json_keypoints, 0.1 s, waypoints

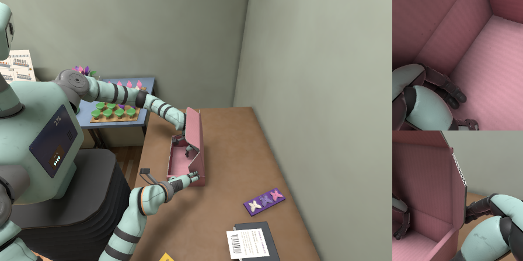R 449 -24 125, 5 69 -72, 99 8 14, 81, tips 13 -10 103, 16 91 103, 4 90 105. L 487 151 20, -33 3 -94, -90 27 33, 25, tips 13 -20 105, 17 -57 105, 4 -58 105. Base. Camera 477 -420 725, 4 73 -68, 100 -7 -1
{"right": {"points": [443.3, -106.8, 212.3, 399.7, -28.2, 118.2, 498.9, -20.2, 132.6], "thumb": [13.0, -10.2, 103.4], "index": [16.4, 91.4, 103.2], "middle": [3.7, 89.5, 105.4]}, "left": {"points": [527.1, 147.8, 132.8, 467.2, 157.6, 26.9, 507.6, 145.3, 12.3], "thumb": [13.0, -19.9, 104.5], "index": [17.4, -56.8, 105.0], "middle": [3.5, -57.5, 104.7]}, "base": [0.0, 0.0, 0.000]}

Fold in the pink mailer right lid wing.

{"right": {"points": [423.7, -54.6, 211.8, 394.4, 24.7, 112.9, 491.7, 28.1, 138.0], "thumb": [13.1, -10.2, 103.4], "index": [18.4, 88.4, 104.2], "middle": [3.7, 89.7, 105.3]}, "left": {"points": [528.5, 148.5, 125.5, 462.1, 160.0, 22.3, 512.2, 144.6, 3.4], "thumb": [12.8, -19.9, 104.5], "index": [18.4, -69.5, 106.2], "middle": [4.3, -65.6, 107.5]}, "base": [0.2, 0.0, -0.001]}
